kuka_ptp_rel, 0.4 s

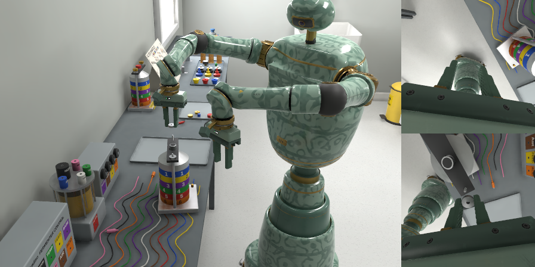R joints 111 22 -106 72 138 -101 31, 563 -135 292, 1 1 -100, 74 -68 0, 22. L joints 110 30 -105 82 136 -103 89, 538 177 284, -1 2 -100, 13 -99 -3, 42. Torso joints 370. Base. Camera 1119 1081 920, -43 -78 -45, -87 49 -1

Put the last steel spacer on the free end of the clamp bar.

R: PTP_REL {A1 -2.40, A2 -0.98, A3 -0.08, A4 -0.07, A5 -2.72, A6 2.46, A7 -0.05}
R: GRIP(0.0)
L: PTP_REL {A1 0.02, A2 0.04, A3 0.00, A4 0.07, A5 -0.01, A6 0.01, A7 0.03}
